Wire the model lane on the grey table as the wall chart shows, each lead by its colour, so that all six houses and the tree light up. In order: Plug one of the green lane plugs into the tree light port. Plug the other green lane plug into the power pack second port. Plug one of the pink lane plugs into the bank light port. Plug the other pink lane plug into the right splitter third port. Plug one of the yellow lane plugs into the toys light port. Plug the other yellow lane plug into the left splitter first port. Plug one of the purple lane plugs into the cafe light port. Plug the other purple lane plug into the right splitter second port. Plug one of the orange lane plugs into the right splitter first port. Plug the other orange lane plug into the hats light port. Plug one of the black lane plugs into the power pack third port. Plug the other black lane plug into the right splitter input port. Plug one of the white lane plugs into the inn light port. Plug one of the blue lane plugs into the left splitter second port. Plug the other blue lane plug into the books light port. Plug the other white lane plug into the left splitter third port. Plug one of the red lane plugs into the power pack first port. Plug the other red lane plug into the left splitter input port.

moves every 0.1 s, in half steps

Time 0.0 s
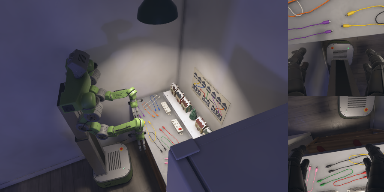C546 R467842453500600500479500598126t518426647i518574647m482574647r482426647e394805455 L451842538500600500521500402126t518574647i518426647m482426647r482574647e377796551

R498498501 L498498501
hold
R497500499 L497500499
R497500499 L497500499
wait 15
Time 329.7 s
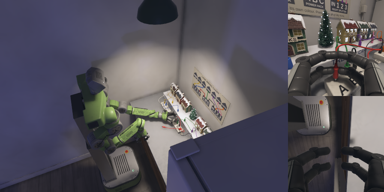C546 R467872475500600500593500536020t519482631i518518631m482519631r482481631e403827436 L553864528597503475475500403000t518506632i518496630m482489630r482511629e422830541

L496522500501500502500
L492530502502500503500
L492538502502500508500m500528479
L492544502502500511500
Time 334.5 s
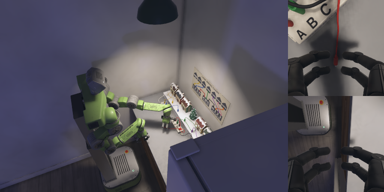C546 R467872475500600500593500536020t519482631i518518631m482519631r482481631e403828436 L525873513500600500466500406022t518519630i518481630m482481630r482518630e450799527

hold
L498502501
Re501498502 L497516499502504499500t500499499i500502499m500502499r500498499e499520498
L496530498502506499500t500496498i500507497m500507497r500493497
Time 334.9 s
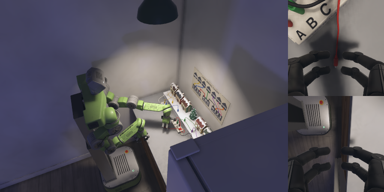C546 R467872475500600500593500536020t519482631i518518631m482519631r482481631e403827436 L525874513500600500465500406021t518519630i518481630m482482630r482518630e450800527

L496538498t500499500i500502500m500502500r500498500
L497536499t500496499i500506498m500506498r500494498
L497530502t500500502i500498502m500498502r500503502
L497522502t500501501
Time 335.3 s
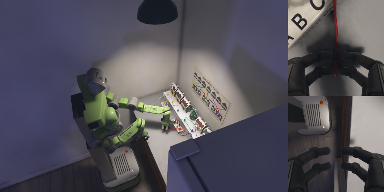C546 R467872475500600500593500536020t519482631i518518631m482519631r482481631e403827436 L525881512500600500464500407013t518515629i518486629m482486629r482513629e450805527

L498514501
L497508499
hold
L498500501
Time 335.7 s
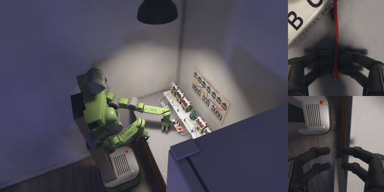C546 R467872475500600500593500536020t519482631i518518631m482519631r482481631e403827436 L525884512500600500464500407017t518517630i518484631m482484631r482517630e450806527

hold
Lm500499500
Lt500496500i500503500m500503500r500498500
Lt500494500i500505500m500505500r500495500
Li500505500
Lt500497500i500505500m500505500r500495500
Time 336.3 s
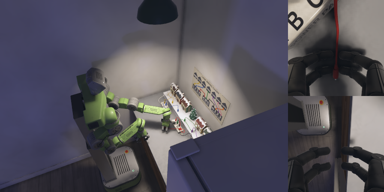C546 R467872475500600500593500536020t519482631i518518631m482519631r482481631e403827436 L525884512500600500464500407008t518512630i518488631m482487631r482514630e451806527

Lt500497500i500505500m500499500r500501500
Lt500497500i500505500m500499500r500501500
Lt500497500i500505500
Lt500496500i500505500
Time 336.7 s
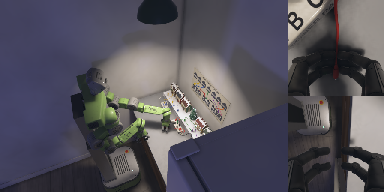C546 R467872475500600500593500536020t519482631i518518631m482519631r482481631e403827436 L525884512500600500464500407001t518509631i518492631m482486631r482514631e451806527

Li500505500
Lt500500499i500502499m500501500r500499500
Lt500493494i500513491m500513493r500487493
Lt500485489i500523482m500523485r500477485
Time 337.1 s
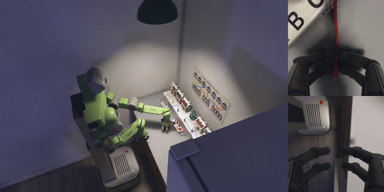C546 R467872475500600500593500536020t519482631i518518631m482519631r482481631e403827436 L525884512501600500464500407000t518509630i518493631m482488630r482513630e450806527

Lt500481485i500528475m500528478r500472478
Li500528477r500473480
Lt501484489i500525479m500526480
Lm500526481
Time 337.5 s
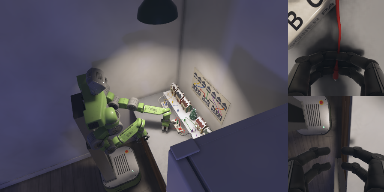C546 R467872475500600500593500536020t519482631i518518631m482519631r482481631e403827436 L525884512500600500464500407000t518505628i518497628m482490629r482511629e450806527

hold
Lt500484488i500525479
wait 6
L497482502e498502501
L497462502500498500500e494502501
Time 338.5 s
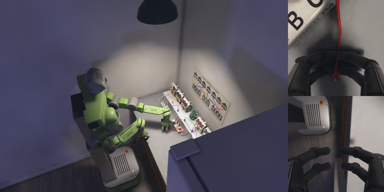C546 R467872475500600500593500536020t519482631i518518631m482519631r482481631e403827436 L525883512500600500464500407000t518505629i518496629m482489629r482511629e450806527

Re501498502 L499432505500492500500e493504504
L500410512499484498500e494502506
L503396528499466494500e492490514
L506396545498450489500e487484521
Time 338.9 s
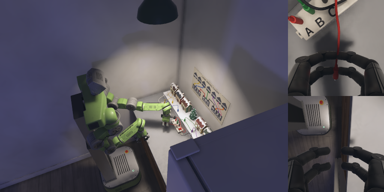C546 R467872475500600500593500536020t519482631i518518631m482519631r482481631e403827436 L526866515503600500477501403000t518505629i518496629m482489629r482511629e447806529

L508414560498438480500
L506438570502432471500
L506452578507432461500
L504456579512436453500
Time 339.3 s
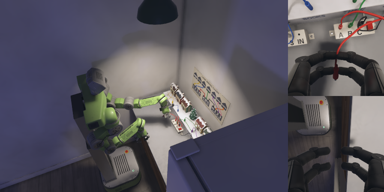C546 R467872475500600500593500535020t519482631i518518631m482519631r482481631e403827436 L528851529523597506524501403000t518505629i518496629m482489629r482511629e439810533

L502462575521444448500
L503470568528454444500
L503480565537462441500
L504488562544466440500
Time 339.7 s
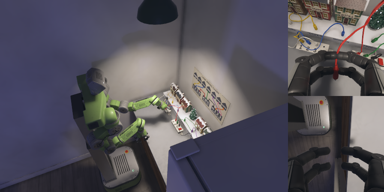C546 R467872475500600500593500536020t519482631i518518631m482519631r482481631e403827436 L530844545552577536557500418000t518505629i518496629m482489629r482511629e426823533

L509498559546472440500
L516512558548478444500
L521528555549480448500
L525542550549482453500
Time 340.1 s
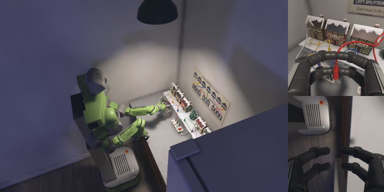C546 R467872475500600500593500536020t519482631i518518631m482519631r482481631e403827436 L533844558565541564570500429000t518505629i518496629m482489629r482511629e418835533

L527558542542486461500
L524566530532490472500
L515556517520494483500
L504540507
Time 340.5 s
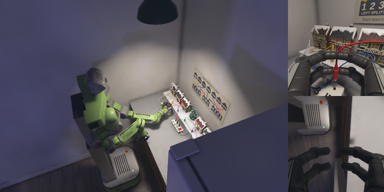C546 R467872475500600500593500536020t519482631i518518631m482519631r482481631e403827436 L539856567563505577577500437000t518505629i518496629m482489629r482511629e424840532

L498520501
L497506499
hold
hold
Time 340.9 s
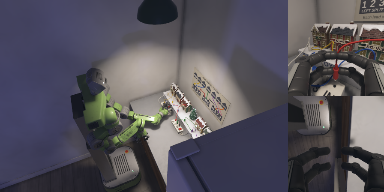C546 R467872475500600500593500536020t519482631i518518631m482519631r482481631e403827436 L539859567563504577577500437000t518505629i518496629m482489629r482511629e425840532

L498500501
hold
L497500502
hold
